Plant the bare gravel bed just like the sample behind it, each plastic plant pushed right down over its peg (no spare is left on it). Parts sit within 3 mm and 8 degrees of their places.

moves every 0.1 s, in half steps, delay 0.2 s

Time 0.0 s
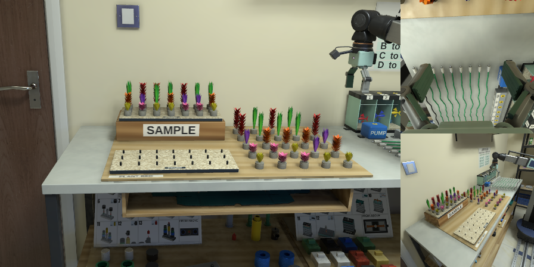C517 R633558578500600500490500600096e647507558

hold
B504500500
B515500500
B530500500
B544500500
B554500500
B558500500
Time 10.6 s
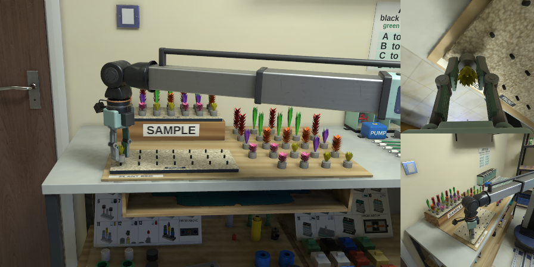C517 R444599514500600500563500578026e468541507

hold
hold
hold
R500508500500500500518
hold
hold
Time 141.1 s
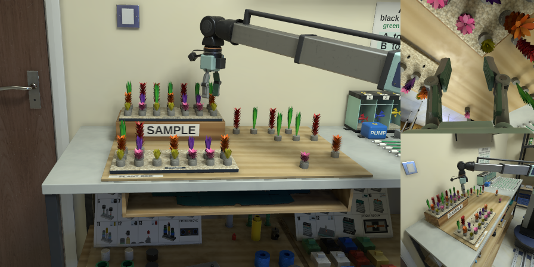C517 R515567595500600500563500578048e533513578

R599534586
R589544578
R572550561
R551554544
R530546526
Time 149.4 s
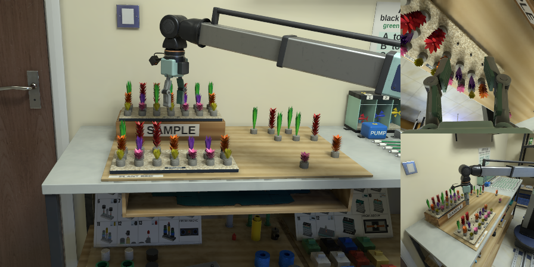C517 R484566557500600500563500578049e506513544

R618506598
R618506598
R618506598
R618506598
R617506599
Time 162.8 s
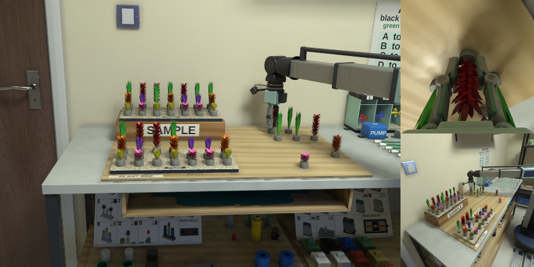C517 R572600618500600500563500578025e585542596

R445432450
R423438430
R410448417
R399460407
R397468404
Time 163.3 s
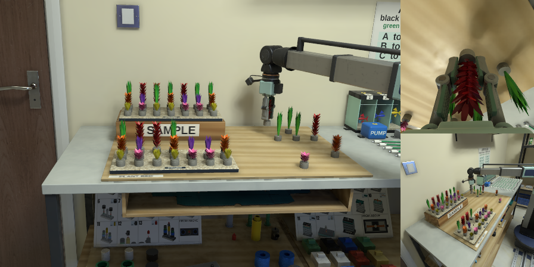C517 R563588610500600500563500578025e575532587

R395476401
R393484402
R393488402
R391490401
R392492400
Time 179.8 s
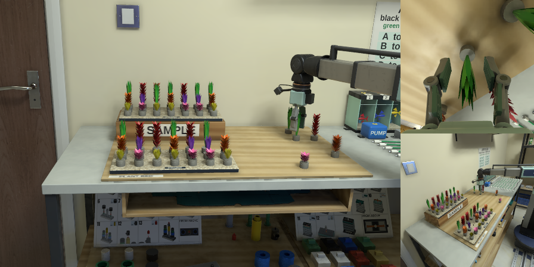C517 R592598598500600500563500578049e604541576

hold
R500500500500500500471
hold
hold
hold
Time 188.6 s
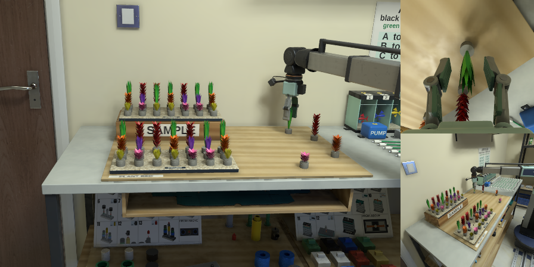C517 R590596620500600500563500578049e601539597

hold
R500504500
R500502500500500500471
hold
hold
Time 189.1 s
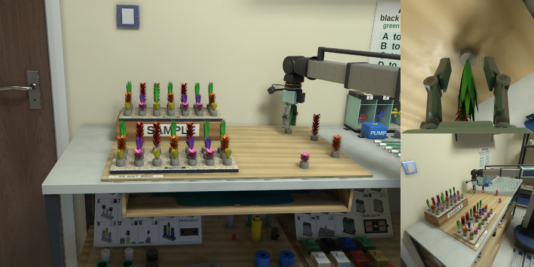C517 R590600620500600500563500578049e600543597

hold
hold
hold
R500494500
R495476496
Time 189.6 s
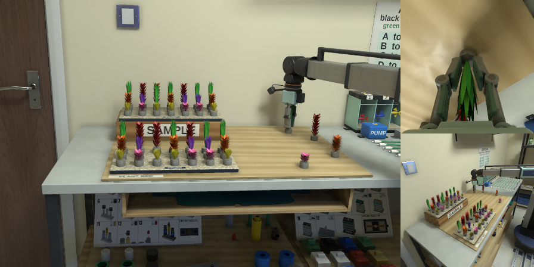C517 R590600620500600500563500578023e600543597

R488454489
R476436473
R461428456
R443426439
R429428424
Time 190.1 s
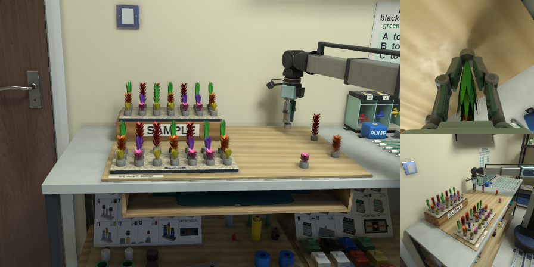C517 R586592616500600500563500578023e598535594

R416434416
R410440410
R407448408
R401454406
R398458406
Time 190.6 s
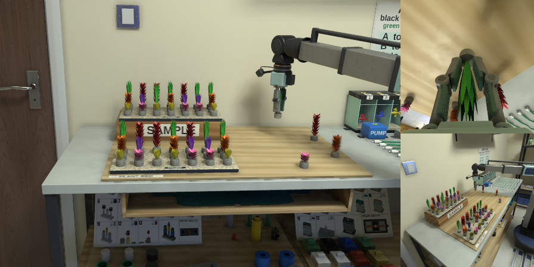C517 R571579600500600500563500578023e584524579

R395460405
R394464406
R392466407
R390470411
R388470412
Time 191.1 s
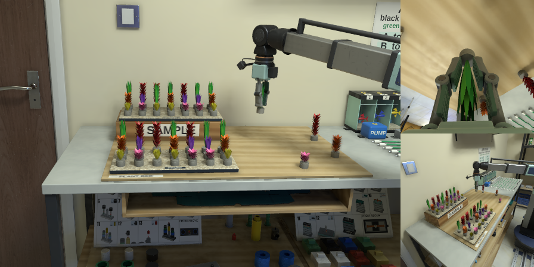C517 R550571582500600500563500578023e567517563

R388472412
R386474413
R386476416
R382478418
R381480419
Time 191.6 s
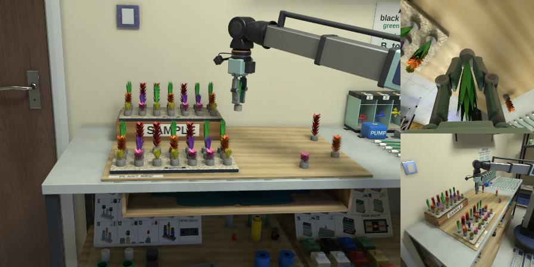C517 R528565565500600500563500578023e547512549

R379482420
R377488421
R377492424
R375498425
R374504428
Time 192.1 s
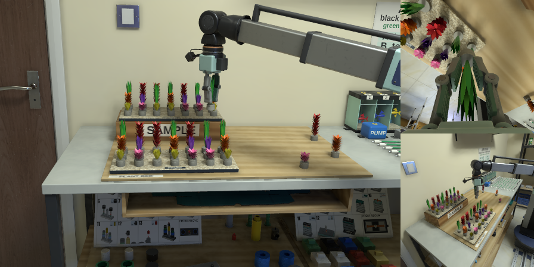C517 R504562549500600500563500578023e525510536

R375514429
R379526435
R393538442
R408548451
R427558463
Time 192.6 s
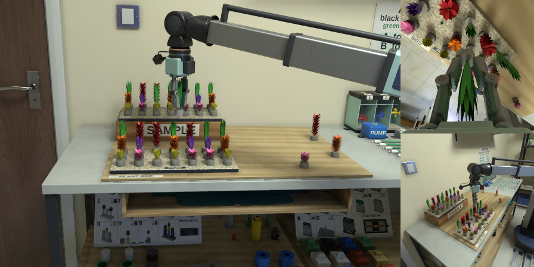C517 R480565536500600500563500578023e503512525

R444566471
R462570481
R476566489
R490546495
hold
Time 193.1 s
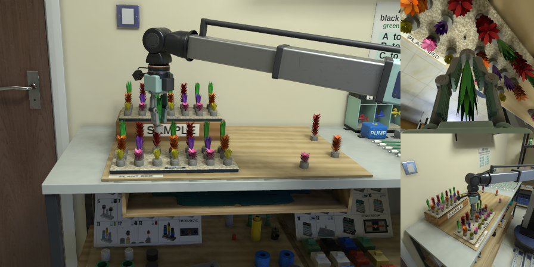C517 R469578530500600500563500578023e492523520

hold
hold
hold
R498524501
R498546501
R498566501
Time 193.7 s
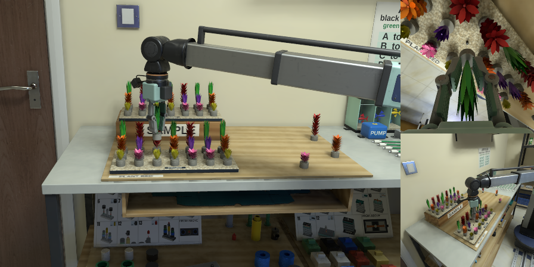C517 R469581530500600500563500578023e492526520

R500570500
R500558500
R500546500
R500538500
R500534500
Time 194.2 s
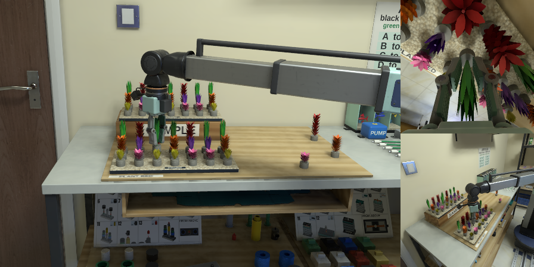C517 R469593530500600500563500578023e492537520

R500526500
hold
hold
hold
R500510500499500498518
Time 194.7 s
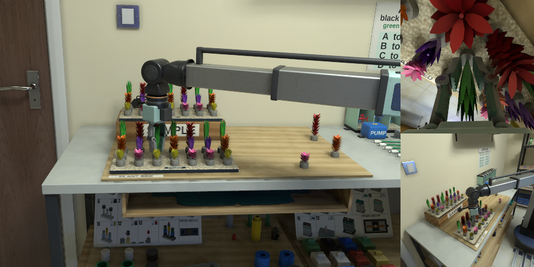C517 R469597530499600500563500578023e492540520

hold
hold
hold
hold
hold
R500488500
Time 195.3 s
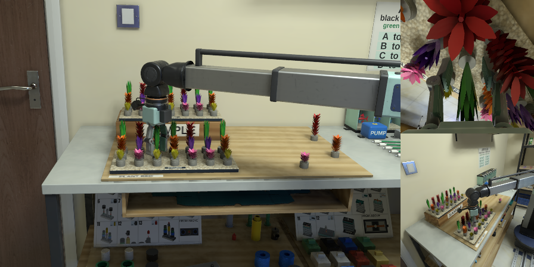C517 R469598530500600500563500578044e492541520

R500466500
R500444500
R500428500
R500418500
R500410500
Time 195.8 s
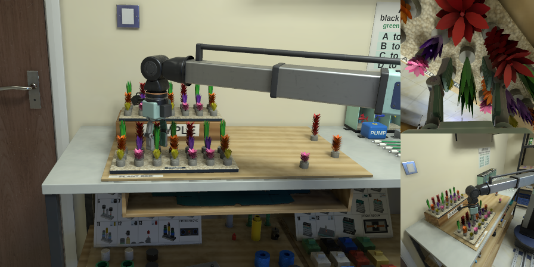C517 R469591530500600500563500578044e492535520

R500408500500508500526
R500406500500522500500
R502406496500536500540
R507406493500544500540
R517410485500546500520
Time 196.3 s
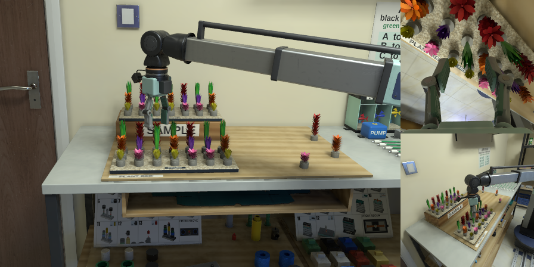C517 R469573530500600500570500572076e492519520

R527416476500546500500
R537424465500548500500
R546432457500548500500
R548442453500548500500
R550454455500548500500
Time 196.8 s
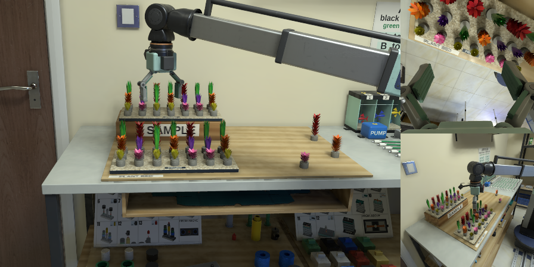C517 R474557525500600500589500546096e497505515

R544466458500548500500
R537474465500548500500
R526484474499540498500
R515492486
hold
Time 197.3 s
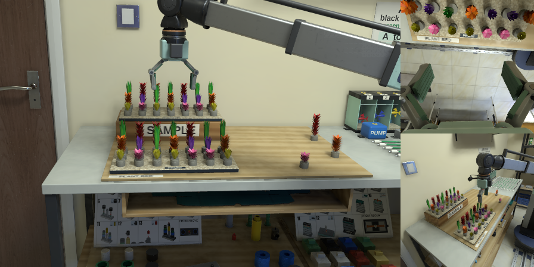C517 R483550517500600500599500515096e505498508

R502498499500504500500
hold
hold
R500500500
hold
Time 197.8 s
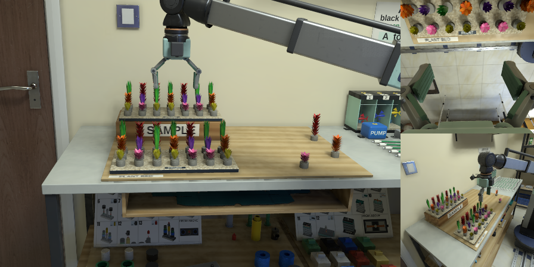C517 R483549516500600500600500510096e506498507

hold
hold
hold
hold
hold
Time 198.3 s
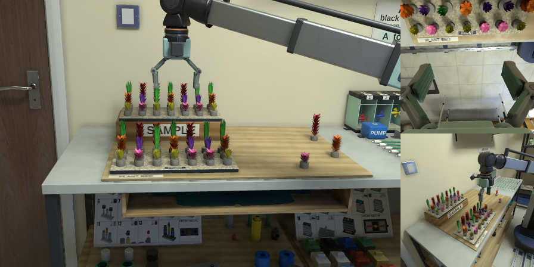C517 R483549516500600500599500510096e506498507

done
